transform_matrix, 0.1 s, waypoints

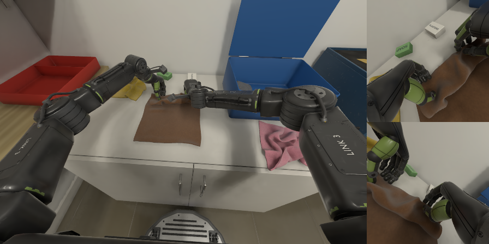R 681 12 38, 46 10 -88, 87 14 47, 2, tips 18 44 121, 22 61 126, 5 60 125, -13 54 122, -27 55 109. L 676 149 28, -13 -13 -98, -97 21 10, 32, tips 15 -23 124, 22 -70 126, 4 -70 125, -12 -70 122, -28 -73 109. Base. Head 3 49. Camera 102 5 482, 66 3 -75, 5 -100 0
right matrix: -0.165 0.871 0.462 0.681 0.986 0.136 0.095 0.012 0.020 0.471 -0.882 0.038; gripper: 0.002; thumb: 0.018 0.044 0.121; index: 0.022 0.061 0.126; middle: 0.005 0.060 0.125; ring: -0.013 0.054 0.122; little: -0.027 0.055 0.109
left matrix: -0.196 -0.972 -0.131 0.676 -0.969 0.213 -0.127 0.149 0.151 0.102 -0.983 0.028; gripper: 0.032; thumb: 0.015 -0.023 0.124; index: 0.022 -0.070 0.126; middle: 0.004 -0.070 0.125; ring: -0.012 -0.070 0.122; little: -0.028 -0.073 0.109
base: 0.000 0.000 0.000
head: 0.049 0.850

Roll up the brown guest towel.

right matrix: -0.167 0.874 0.456 0.681 0.986 0.139 0.095 0.012 0.019 0.466 -0.885 0.038; gripper: 0.000; thumb: 0.020 0.068 0.108; index: 0.020 0.041 0.117; middle: 0.005 0.049 0.120; little: -0.027 0.056 0.109
left matrix: -0.199 -0.973 -0.120 0.677 -0.968 0.214 -0.130 0.149 0.152 0.090 -0.984 0.026; index: 0.021 -0.070 0.126; ring: -0.012 -0.071 0.122
head: 0.032 0.844
